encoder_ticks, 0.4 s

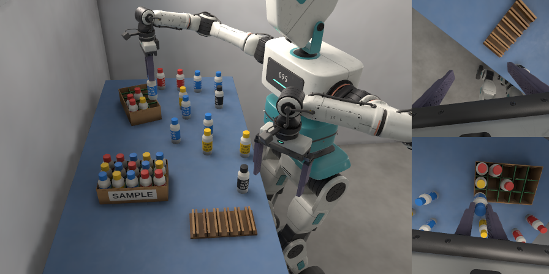R joints 106 65 -88 78 -87 108 20, 475 -471 213, 0 0 -100, -13 -99 0, 26. L joints 144 64 -126 119 115 -92 74, 361 300 214, 0 0 -100, 42 -91 0, 128. Torso joints 364. Base. Camera 872 880 919, -35 -72 -60, -90 44 0
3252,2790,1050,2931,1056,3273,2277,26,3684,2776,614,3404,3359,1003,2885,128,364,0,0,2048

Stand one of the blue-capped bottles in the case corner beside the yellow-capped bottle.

3224,2813,1011,2965,1060,3207,2284,0,3683,2777,613,3405,3358,1004,2885,128,365,0,0,2048
